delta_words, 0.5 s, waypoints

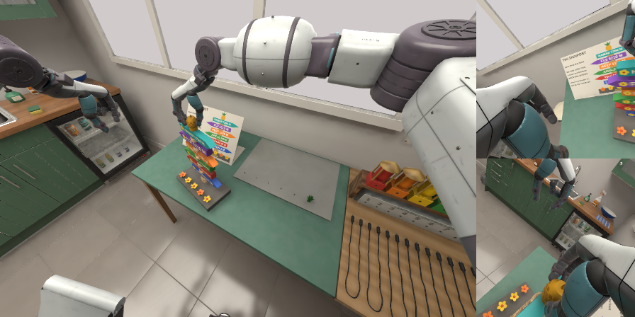R -179 336 533, 1 100 -2, -95 2 32, 34, tips 21 31 153, 34 84 154, 9 86 155. L -456 313 488, 0 100 0, -4 0 -100, 26, tips 22 -26 153, 22 -90 155, 9 -55 93. Base. Head 12 46. Camera 751, 0 71 70, 100 0 0

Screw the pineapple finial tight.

R left 2 up 1 near 1 tipaway 1 cw 37 close 15t502513497i499494499m500493498 L right 0 close 1t500500500i500500500m500500500 B500500500 E500500
